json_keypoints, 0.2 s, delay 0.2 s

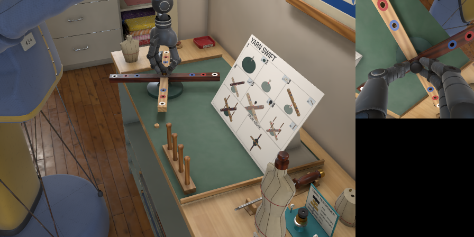R 585 139 113, -1 0 -100, -89 46 1, 20, tips 0 -21 177, 15 21 178, -15 22 178. Camera 760 -1192 862, -8 80 -60, 100 8 -2
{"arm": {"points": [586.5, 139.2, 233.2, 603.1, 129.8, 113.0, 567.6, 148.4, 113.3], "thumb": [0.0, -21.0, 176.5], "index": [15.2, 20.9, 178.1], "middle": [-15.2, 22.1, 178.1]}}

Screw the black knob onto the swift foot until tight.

{"arm": {"points": [584.2, 138.6, 233.1, 588.1, 126.9, 113.1, 579.8, 151.1, 113.2], "thumb": [0.0, -9.2, 172.8], "index": [15.2, 13.5, 175.6], "middle": [-15.2, 12.7, 175.1]}}
